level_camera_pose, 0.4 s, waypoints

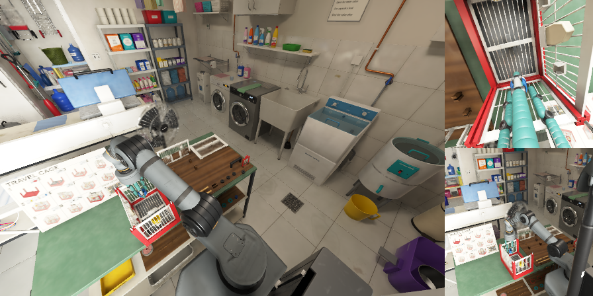R -454 736 460, 0 100 0, -32 0 -95, 46. Base. Camera 847, 0 66 75, 100 0 0
R386684365500600500468500405046 B500500500

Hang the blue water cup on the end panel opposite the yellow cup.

R386669365500600500469500405046
